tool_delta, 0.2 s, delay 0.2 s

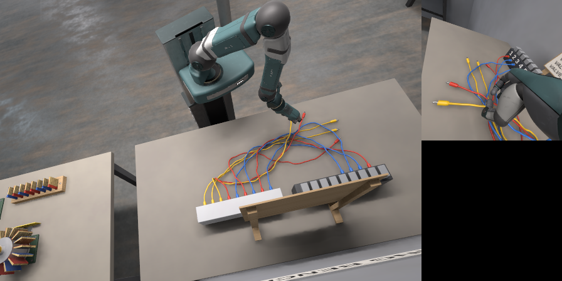R 197 1067 604, 6 98 17, 80 5 -59, 5, tips 18 32 106, 18 62 108, 6 43 74. Base. Camera 2004, -17 89 43, 98 18 0

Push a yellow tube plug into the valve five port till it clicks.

R559484515499494472501t500500500i500499500m500500500
